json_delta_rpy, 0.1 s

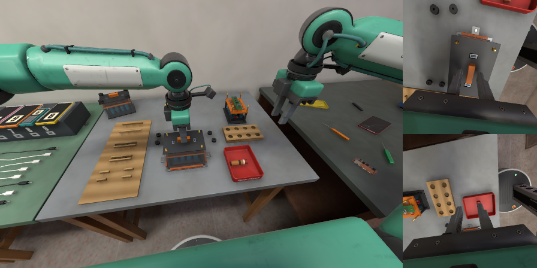R 429 -298 204, 0 0 -100, -100 0 0, 31. L 465 1 129, 0 0 -100, -100 0 0, 30. Base. Head -8 45. Camera 136 -13 456, 70 -10 -71, -14 -99 0

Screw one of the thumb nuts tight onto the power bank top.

{"left": {"position": {"x": 7.9, "y": -7.5, "z": 5.3}}}
